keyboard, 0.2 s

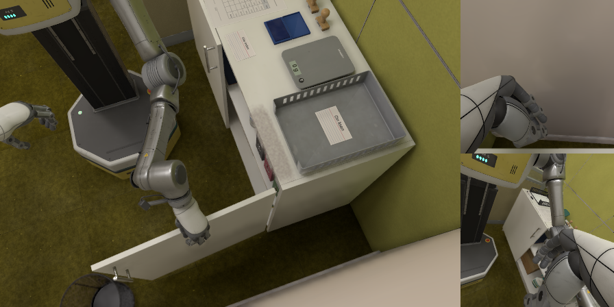R -513 765 368, 0 100 0, 53 0 85, 53, tips 13 17 134, 25 85 135, 6 86 135, -11 86 132. L -162 1035 154, -19 97 -18, -71 -1 71, 2, tips 17 -39 134, 25 -58 136, 6 -57 136, -11 -62 131. Camera 1867, -4 93 37, 100 4 0

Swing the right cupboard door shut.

L> d3 f34 s10 x2 thumb 0 -3 0 ring 0 2 0
